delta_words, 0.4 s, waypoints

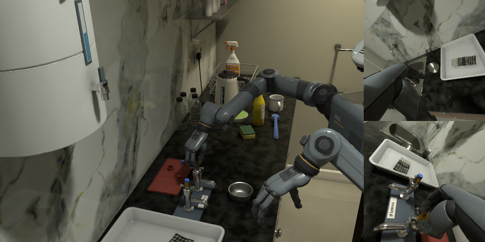R 17 885 1333, 0 100 0, -75 0 -66, 13, tips 16 34 123, 25 63 124, 6 62 124, -13 40 60. L 219 687 801, 0 100 0, 98 0 19, 96, tips 17 13 122, 29 -106 123, 6 -107 125, -18 -107 121. Base. Camera 1895, -2 46 89, 100 5 0

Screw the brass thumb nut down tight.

R up 1 cw 16 close 13t504523490i499487496m500488494r500501497 L right 0 B500500500
